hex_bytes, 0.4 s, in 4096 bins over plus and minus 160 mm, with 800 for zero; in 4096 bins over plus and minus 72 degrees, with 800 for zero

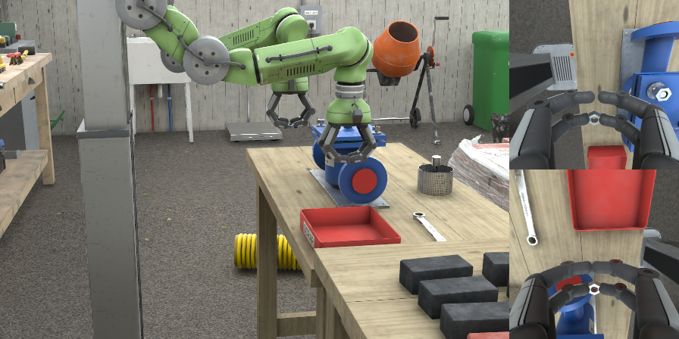R 202 387 1466, -1 100 1, -99 -1 -13, 0, tips 18 -9 127, 18 5 126, -18 14 130, -18 -14 130. L 86 355 1707, 1 100 0, 100 -1 8, 3, tips 18 12 129, 18 -7 128, -18 -13 131, -18 15 130. Base. Camera 1315, 0 26 96, 100 1 0

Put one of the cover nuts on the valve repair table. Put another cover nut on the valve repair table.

80F7F5BCB7FF8017F4FFF8008008008008008008008008008008008007E477DC7F7F98067BDFFF8008007FA8007F97FE8007FD7FF8008007FD800800800
